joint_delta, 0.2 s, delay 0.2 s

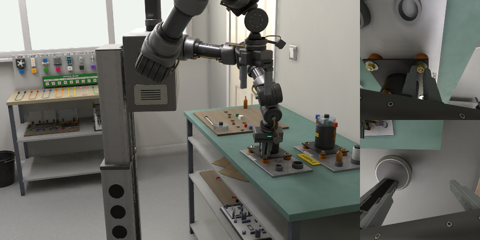R joints -28 139 49 131 -65 35 142, 389 -301 392, 0 0 -100, 50 -87 0, 110. L joints 87 -19 -124 67 -78 10 87, 485 19 52, -1 35 -94, -100 -3 0, 13. Torso joints 835. Base. Camera 199 -1598 666, -4 96 -28, 100 3 -3

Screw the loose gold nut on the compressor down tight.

L522504480580537447407496 B500500500
